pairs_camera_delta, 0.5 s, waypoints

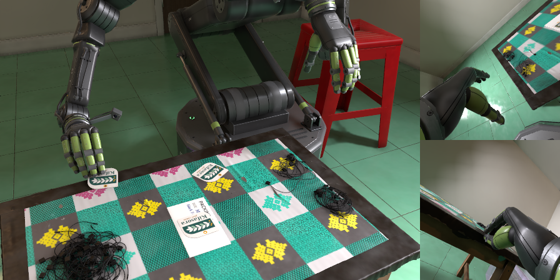R -236 63 787, 36 87 -34, 23 -43 -87, 0, tips 15 39 124, 21 52 126, 4 52 125, -13 48 122, -27 49 109. L 255 -142 841, 0 83 55, -39 -51 77, 96, tips 15 12 123, 21 -106 124, 4 -106 125, -13 -107 122, -28 -104 102. Camera 901, 0 -83 -55

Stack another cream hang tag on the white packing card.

R: position x=+1 y=-5 z=-3 rotation rx=+0.1 ry=+0.0 rz=+0.0 thumb thumb_x=+1 thumb_y=+12 thumb_z=-4 index index_x=-1 index_y=-9 index_z=-4 middle middle_x=+1 middle_y=-3 middle_z=-1 ring ring_x=+1 ring_y=-3 ring_z=-1 little little_x=+0 little_y=+0 little_z=+0 | L: position x=+0 y=+0 z=+0 rotation rx=+0.0 ry=+0.0 rz=+0.1
